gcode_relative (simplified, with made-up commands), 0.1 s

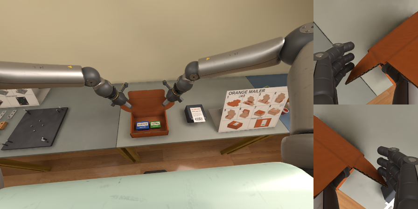R 565 -109 175, 27 23 -93, 68 -73 2, 43, tips 0 -32 145, 23 30 147, 0 30 147, -23 30 147. L 565 148 173, 27 -23 -93, -67 -74 -2, 43, tips 0 31 145, 23 -30 147, 0 -30 147, -23 -30 147. Base. Head -5 54. Camera 131 -5 761, 58 -5 -82, -8 -100 0

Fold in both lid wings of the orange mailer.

T1 G91 G1 X-3.0 Y-0.3 Z2.6 A2.2 B1.6 C-8.1 S43.8
T2 G91 G1 X-3.1 Y0.4 Z2.2 A-2.0 B1.5 C7.9 S44.0
